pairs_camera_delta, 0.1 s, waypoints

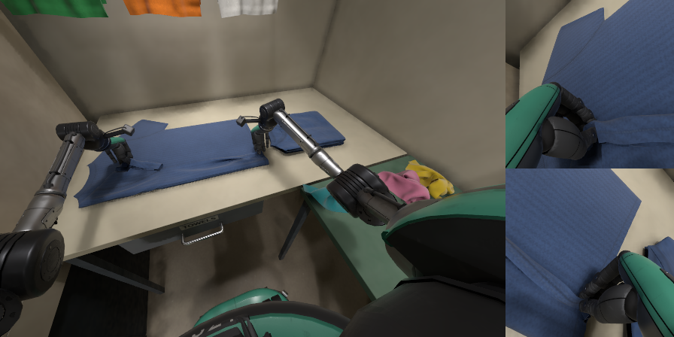R 24 -76 723, 6 82 56, -34 -51 79, 0, tips 14 41 125, 21 52 126, 4 51 125, -12 47 122, -28 49 110. L -478 -26 650, 0 72 69, 35 65 -68, 0, tips 15 -46 122, 19 -60 126, 3 -53 124, -12 -50 122, -28 -52 109. Base. Head -20 43. Camera 1345, 3 -68 -73

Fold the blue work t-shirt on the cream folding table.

R: position x=-2 y=-4 z=+4 rotation rx=+4.5 ry=-1.4 rz=+1.4 thumb thumb_x=+2 thumb_y=+5 thumb_z=-2 index index_x=+0 index_y=-1 index_z=-1 middle middle_x=+0 middle_y=+2 middle_z=+0 ring ring_x=+0 ring_y=+7 ring_z=+0 little little_x=+1 little_y=+6 little_z=-1 | L: position x=-1 y=-3 z=+4 rotation rx=+2.8 ry=-0.5 rz=+0.6 thumb thumb_x=+0 thumb_y=+5 thumb_z=+1 index index_x=+2 index_y=+3 index_z=-1 middle middle_x=+1 middle_y=-5 middle_z=+1 ring ring_x=+0 ring_y=-7 ring_z=+0 little little_x=+0 little_y=-8 little_z=+0 | base forward=+0 left=+0 turn_left=+0.0 | head pan=-0.1 tilt=+0.2
